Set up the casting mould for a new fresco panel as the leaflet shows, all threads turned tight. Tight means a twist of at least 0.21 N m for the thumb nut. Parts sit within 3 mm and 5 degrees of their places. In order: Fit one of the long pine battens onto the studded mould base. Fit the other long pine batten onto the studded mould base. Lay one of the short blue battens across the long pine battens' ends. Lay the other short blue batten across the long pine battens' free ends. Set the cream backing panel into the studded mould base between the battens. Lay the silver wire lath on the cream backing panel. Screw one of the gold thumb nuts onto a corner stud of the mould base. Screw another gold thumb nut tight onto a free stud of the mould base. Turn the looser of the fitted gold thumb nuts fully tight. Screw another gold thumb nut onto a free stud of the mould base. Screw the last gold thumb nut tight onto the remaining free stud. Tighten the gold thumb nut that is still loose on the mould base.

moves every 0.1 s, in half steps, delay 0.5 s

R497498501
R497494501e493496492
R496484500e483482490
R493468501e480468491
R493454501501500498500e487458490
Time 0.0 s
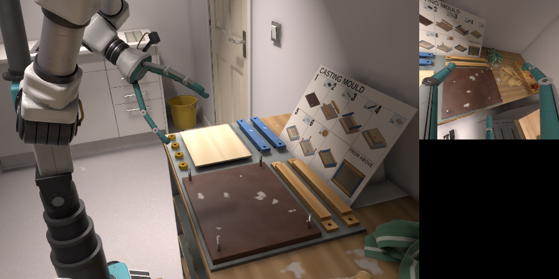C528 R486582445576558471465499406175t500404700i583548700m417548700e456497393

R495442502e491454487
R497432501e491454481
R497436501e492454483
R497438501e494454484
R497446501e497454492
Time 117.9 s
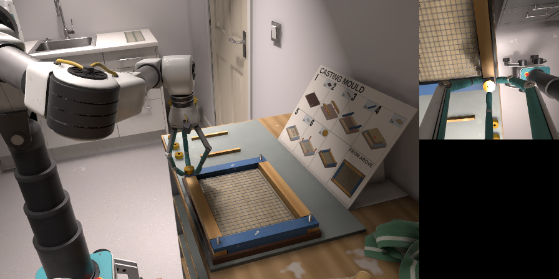C528 R479638465500600500403500524037t500475700i521513700m479512700e449550380

R497498501500386500500t500505500i495497500m504497500
R497498501500432500500t500505500i495497500m504497500
R497498501500472500500t500505500i495497500m504498500
Rt500505499i494496498m506497499
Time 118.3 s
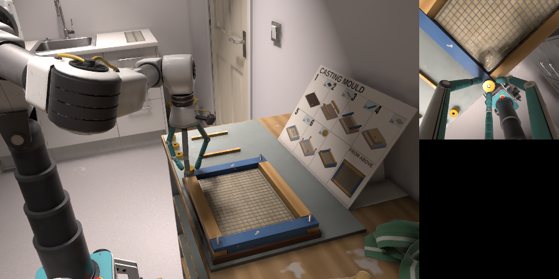C528 R479638465500600500420500440037t500475700i521513700m479512700e450548380

Rt500512496i486491494m514492495
Rt500517494i480488491m520489492
Rt500514495i483489493m516491493
Rt500513496i485490494m515491494
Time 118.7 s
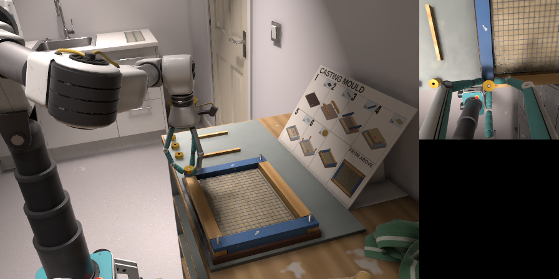C528 R479638465500600500470500405027t500480700i517510700m482510700e451546380

R497496501t500509497i490492496m510494496
hold
R498496499
Rt500511497i489491496m512493496
Ri488491495m512492495
Rt500512496
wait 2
R497496501500550500500
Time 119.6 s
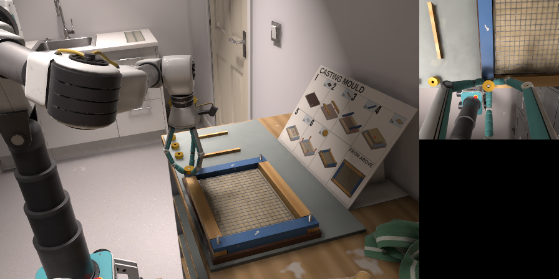C528 R479638465500600500472500404023t500481699i515509699m484509699e451546380

R497496501500600500500t500513496i487490495m514492495
R497496501500638500500
R497496501500648500500e495506496
R500496500498650499500t500515496i484489494m516489494
R500496500498652499500t500516495i482488493m518487493
R500496500500652500500t500518494i480487491m520486491
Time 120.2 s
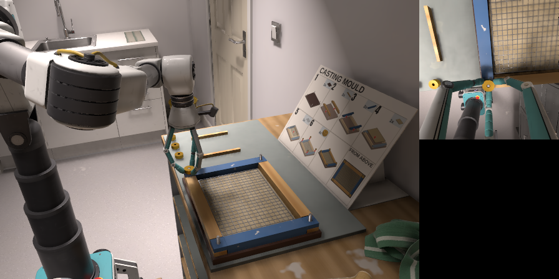C528 R479638465500600500459500409023t500481699i515509699m485509699e451546380

R500496500500652500500t500516494i481486491m519486491
R500496500500652500500t500515495i482486492m518486492
R500496500498652499500e495510496
R498496499498652499500
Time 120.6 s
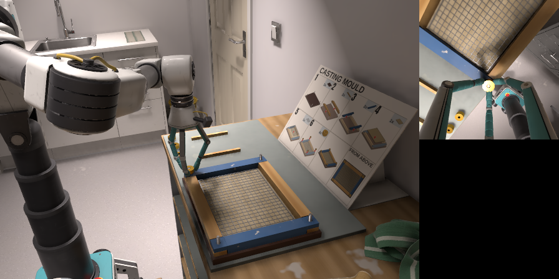C528 R479638465500600500404500472023t500482699i515509699m484509699e450548380

R498496499500652500500
R499496497500652500500
R499496497500652500500e494510495
R499496497498650499500
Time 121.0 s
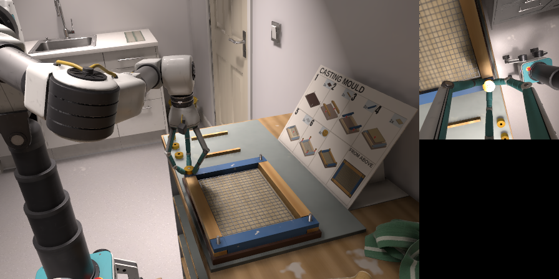C528 R479638465500600500418500557023t500482698i514510699m485510699e449551379

R499496497497650501500m518484492
R499496497500652500500
R498496499500652500500e495510497
R496496498500652500500i480487491m515484492
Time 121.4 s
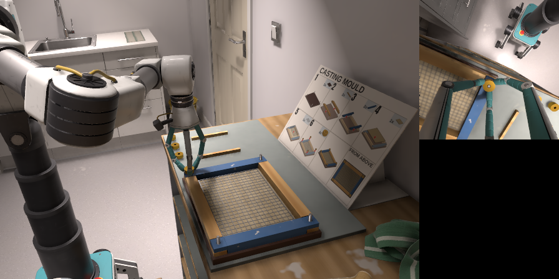C528 R479638465500600501493499600023t500482698i515510699m485510699e448553379

R496496498500652500500
R496496498500652500500
R496496498500652500500e495510497
R496496500499650502500t500517494i478488491m515484492
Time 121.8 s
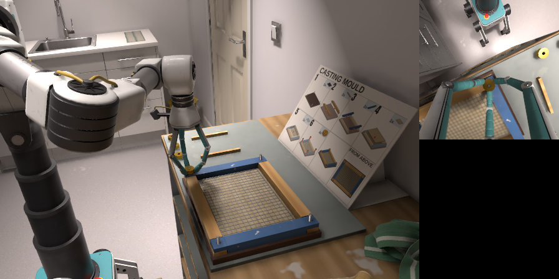C528 R479638465500600500573500568022t500482699i516508699m486510699e448555379

R496496500499650502500
R496496500500652500500t500519494i477488491m517484492
R496496500500644500500t500514496i483490494m513488494
R496496500500606500500t500505498i494497498m505496498
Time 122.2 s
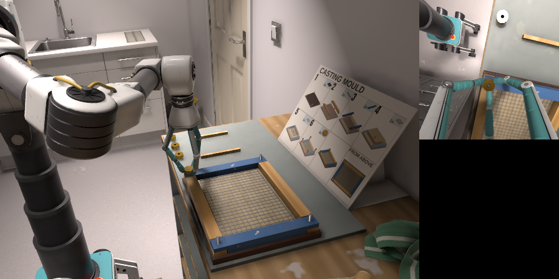C528 R479638465500600500599500485022t500481699i516508699m486509699e447558379

R497496501500560500500t500499500i501500500m500501500
Rt500499500i501501500m499501500
Rt500499500i501501500m498501500
Rt500499500i502502500m498501500
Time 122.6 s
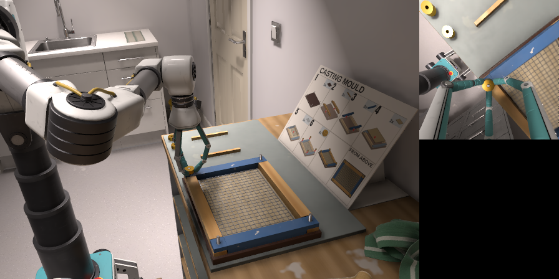C528 R479638464500600500551500414022t500481699i515508699m485508699e446560379

Rt500498500i503502500m497501500
Rm498501500
Ri502502500m497501500
Ri502501500m498501500
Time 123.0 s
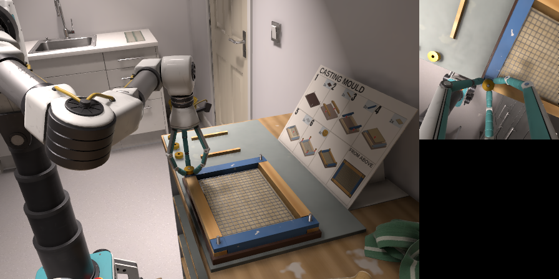C528 R479638464500600500516500401027t500478699i517509699m484510699e446562379

R497498503t500499500i501501500m498501500
Ri501501500
hold
hold
R497498501500450500500e502486496
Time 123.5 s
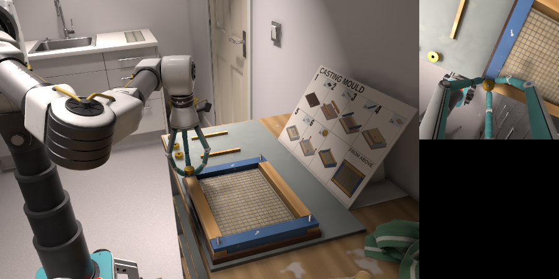C528 R479638464500600500516500401034t500476699i520511699m480511699e446562379

R499498502500402500500
R499498502500362500500
R497498503500352500500
R497498503500350500500e505480498
R497496503500350500500
R497496501501350498500
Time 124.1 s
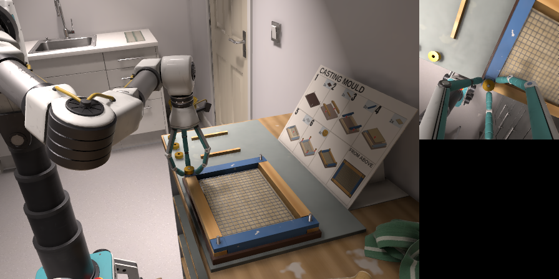C528 R479638465500600500521500402036t500475699i522512699m479512699e446562380

R497498501501348498500
R497498501501348498500e502482496
R497498501500348500500
R497498501498350499500
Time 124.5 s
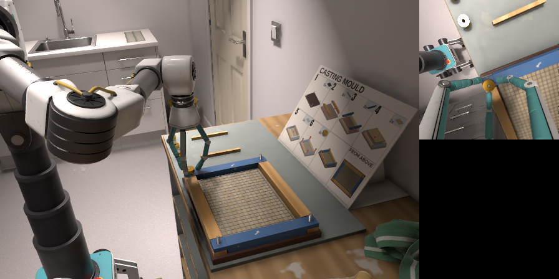C528 R479638465500600500587500450036t500475699i522512699m479512699e447559380

R497498501498350499500
R497498501500350500500
R499496502500348500500e503480497
R499496502500348500500
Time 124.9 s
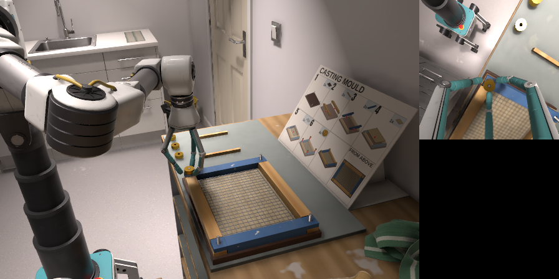C528 R479638465500600500593500536036t500475699i522512699m479512699e448557379

R497498501500348500500
R497498503500350500500
R497498501500350500500
R497498501501348498500e501484498
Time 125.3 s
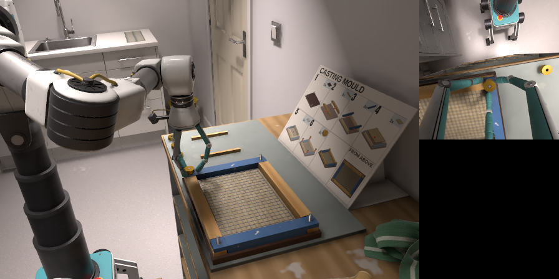C528 R479638465500600500531500595036t500475699i522512699m479512699e448554380

R497498501501348498500
R497496501501348498500
R497496503500350500500
R497498503500350500500e503484499
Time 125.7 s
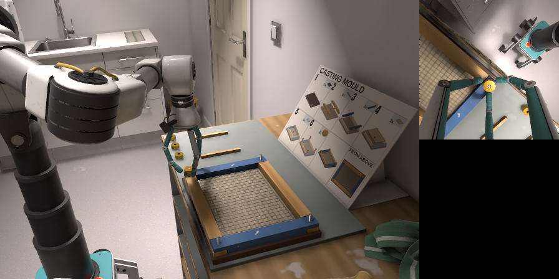C528 R479638465500600500445500583036t500475699i522512699m479512699e449552380

R497498501500350500500
R497498501501348498500
R497496501501356498500t500502500i498499500m501499500
R497496501501396498500t500504500i496498500m503498500
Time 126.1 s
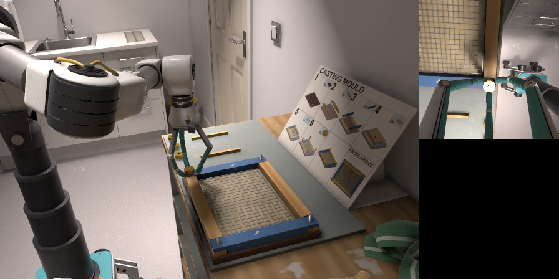C528 R479638465500600500400500509036t500475699i522512699m479512699e450549380

R497498501500442500500i496498500
R497498501498478499500t500504500i496498500m503498500
Rt500504500i496498500m503498500
Rt500499500i499500500m500501500
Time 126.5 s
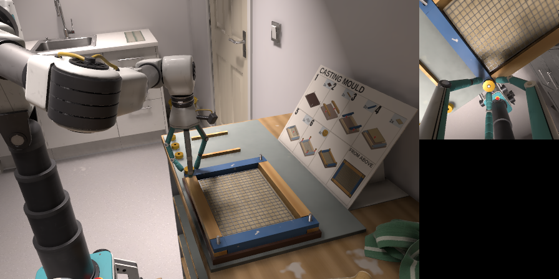C528 R479638465500600500430500429036t500475699i522512699m479512699e450547380

R497498501500500500500t500505498i492495497m507496498
Rt500512496i486491494m514492495
Rt500515495i482489492m518490493
R497498501500508500500t500515495i482490493m518490493
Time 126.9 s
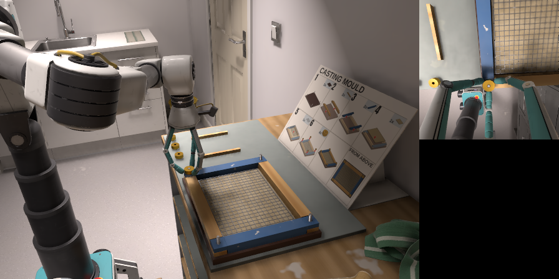C528 R479638465500600500470500405028t500479699i517510699m482510699e451546380

R497498501500550500500i482490493m518490493e497498497
R497498501500598500500
R497498501500634500500m518489493
R497498501500646500500i481491493m518488493
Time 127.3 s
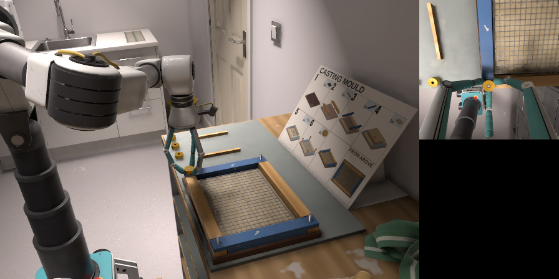C528 R479638465500600500471500404024t500481699i515509699m484509699e451546380

R497496501500650500500e495508496
R497498501500650500500
R497496501500652500500
R499498502500652500500
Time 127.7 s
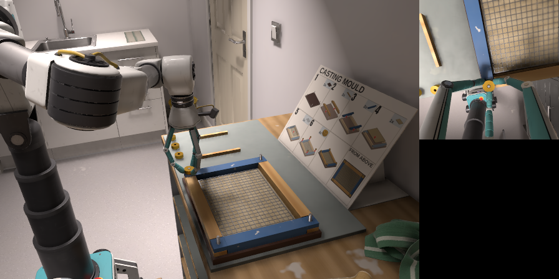C528 R479638465500600500449500414023t500482698i515508698m485510698e451546380

R499498502500652500500
R499498502500650500500e495514497
R499496502500650500500t500514496i479490492m519486492
R499498502500650500500t500516495i476489490m521484490
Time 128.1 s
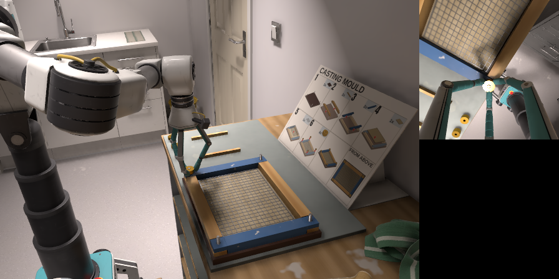C528 R479638465500600500404500473023t500482698i515508698m484510698e450548380

R499498502500652500500t500518494i473487489m524482489e495512497
R499498502500652500500
R499496502499652502500
R500496500499652502500
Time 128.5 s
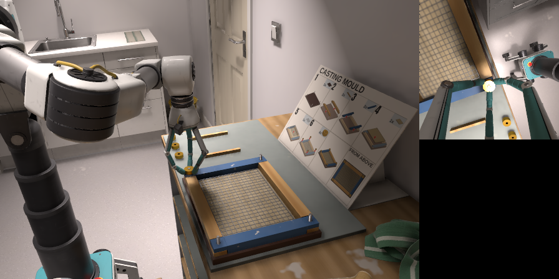C528 R479638465500600500425500567023t500482698i515508699m485510698e449551380

R500498500500652500500e495510497
R500498500498652499500
R498498499498650499500
R498498499500650500500
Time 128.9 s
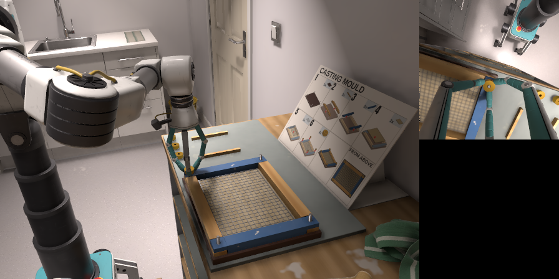C528 R479638465500600500505500600022t500482698i515508698m485509698e449553379

R498496499500650500500e492512494
R498498499500652500500i473489489
R498498499500652500500
R498498499500652500500
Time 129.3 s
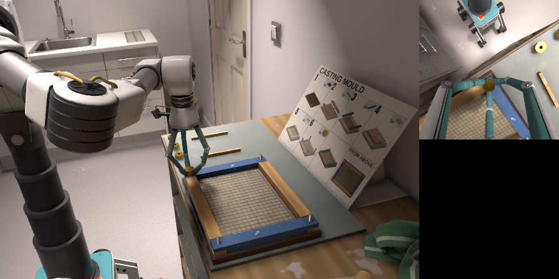C528 R479638465500600500581500559022t500482698i515508699m485509698e448556380

R496498498500652500500e493512497
R496498500500644500500t500514495i479491492m518487492
R496496500500604500500t500505499i493497498m506496498
R496496500500558500500t500499500i501500500m500501500
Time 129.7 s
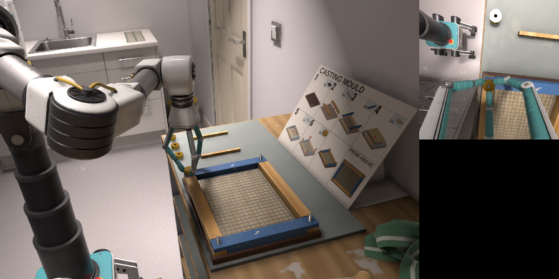C528 R479638465500600500597500475022t500482698i515508698m485509698e447558380

R497498501500522500500t500499500i501501500m499501500
R497498501t500499500i501501500m498500500
Rt500498500i501502500m498500500
hold
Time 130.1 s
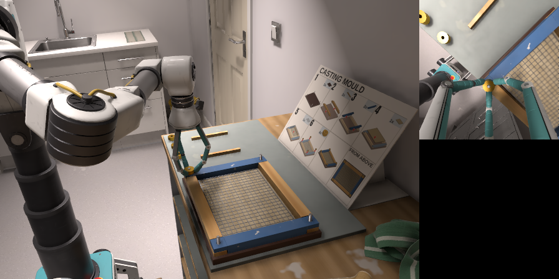C528 R479639465500600500541500409022t500482698i515508698m484509698e446561380

Rm499501500
R497496503t500497500i503502500m497502500
R497488503500498500500t500496501i505503501m495503501
R496478505500494500500m496502501
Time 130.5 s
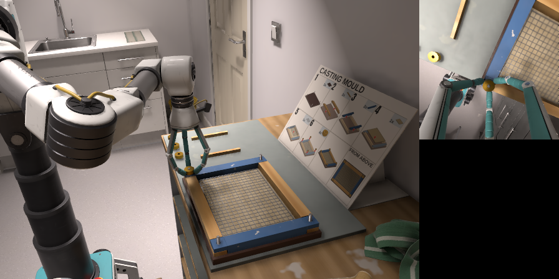C528 R479638465500600500516500401027t500480698i518509699m483510699e446562380

R494466513500474500500t500497500i503502500m497502500
R492460523500450500500t500498500i502501500m498501500
R488462536500416500500t500498500
R485468546498390499500e527484528
R482478553498374499500e529486533
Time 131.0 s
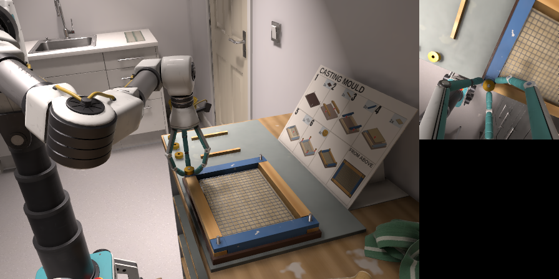C528 R479638465500600500517500401036t500475699i521512699m479512699e446562380

R481486555500368500500e529486538
R481494555500366500500
R481498555500366500500
R481500555500366500500
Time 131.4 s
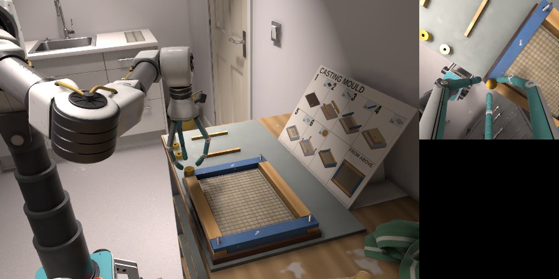C528 R478632468500600500541500409043t500472699i524514700m476514699e448560381

R481500555500366500500
R481500555500364500500e524490539
R482500553500364500500
R482506553500364500500
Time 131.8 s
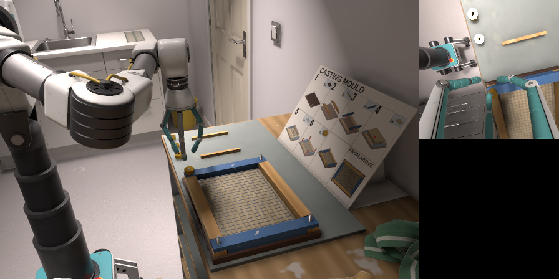C528 R476630477500600500592500462043t500472699i524514700m476514699e453558388

R481510555500366500500
R481520555500366500500
R481526555500366500500e517498545
R482532553500370500500e515498544
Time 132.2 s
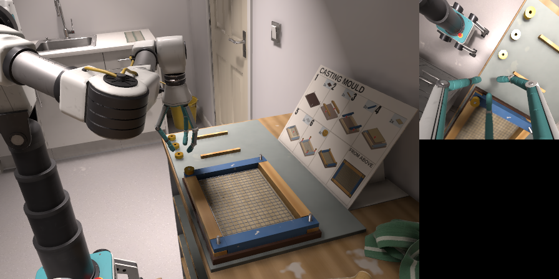C528 R473630486500600500592500539043t500472699i524514700m476514699e458558396

R482532549500376500500e514496542
R484526539500400500500
R489518528501428498500
R494508517503460499500
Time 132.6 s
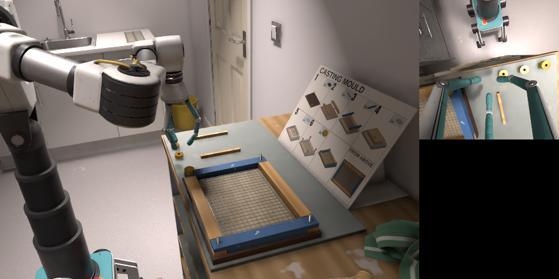C528 R470632495500600500536500593043t500472699i524514700m476514699e462557405

hold
hold
hold
hold
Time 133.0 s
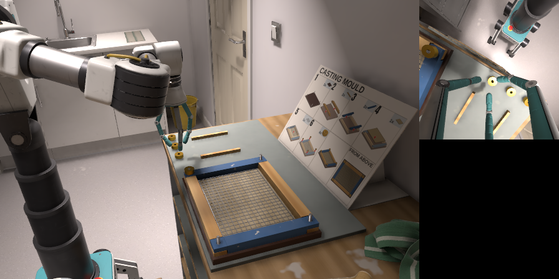C528 R468638503500600499464501593043t500472699i524514700m476514699e465557413

R497506501
R497516501
R497534501
R497546501t500502500i497499500m502499500
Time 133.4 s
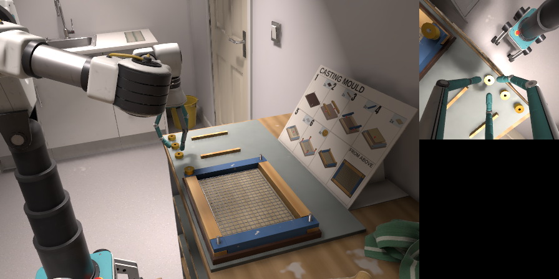C528 R467639506500600500448500586043t500472699i524514700m476514699e465557415

R497546501t500504500i495497500m504498500
R497536501t500504500m504498500
R497518501t500504500i495497500m504498500
Rt500504500i495497500m504498500
Rt500504500i495497500m504498500
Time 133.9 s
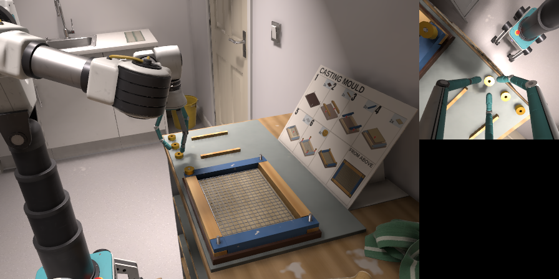C528 R467642505500600500449500586043t500472699i524514700m476514699e465558415

Rt500504500i495497500m504498500
Rt500504501i499500500m499500500
Rt500502499i495498498m504498498
Rt500507497i488494495m512494496
